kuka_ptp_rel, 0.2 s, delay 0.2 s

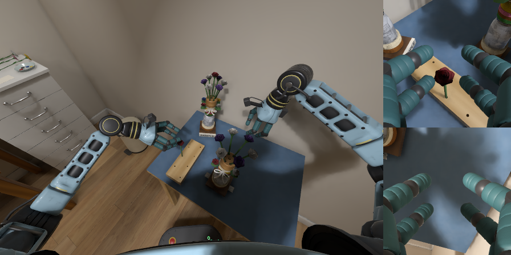R joints 48 61 -40 111 -99 99 -124, 452 -270 221, 4 16 -99, 96 -28 0, 31, tips 18 -23 131, 19 24 131, -19 23 131, -19 -24 131. L joints 21 34 -28 107 90 -67 35, 451 35 197, 7 -88 -47, -100 -7 0, 27, tips 19 22 132, 19 -22 131, -19 -22 131, -19 22 131. Torso joints 755. Base. Camera 129 -6 649, 63 -5 -78, -7 -100 0

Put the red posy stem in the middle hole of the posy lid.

R: PTP_REL {A1 0.01, A2 -0.02, A3 -0.01, A4 -0.05, A5 -0.01, A6 0.01, A7 -0.03}
R: GRIP(30.9)
L: PTP_REL {A1 -0.57, A2 -1.60, A3 -1.67, A4 -3.97, A5 -0.89, A6 0.76, A7 -2.92}
L: GRIP(26.6)
